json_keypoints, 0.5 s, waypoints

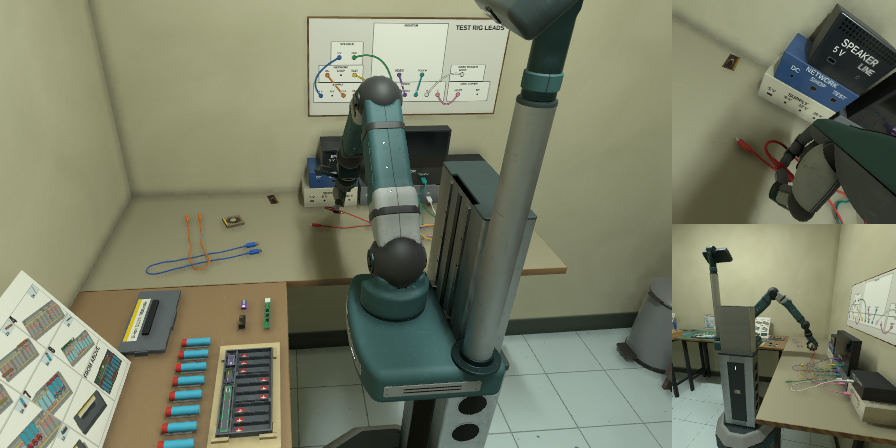R 123 -552 883, 19 23 -96, -21 -94 -27, 0, tips 17 35 106, 19 54 108, 6 45 63. Base. Camera 270 768 1633, -10 -85 -51, -99 10 2
{"arm": {"points": [100.2, -579.6, 998.1, 124.8, -542.6, 886.1, 120.6, -561.5, 880.8], "thumb": [17.1, 34.8, 106.1], "index": [18.8, 53.6, 108.4], "middle": [6.2, 45.2, 63.0]}, "base": [0.0, 0.0, 0.000]}

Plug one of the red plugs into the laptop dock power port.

{"arm": {"points": [128.9, -552.5, 1010.1, 103.2, -554.0, 892.4, 109.8, -572.9, 892.9], "thumb": [19.1, 50.7, 97.6], "index": [22.8, 37.8, 96.1], "middle": [6.2, 45.4, 63.1]}}
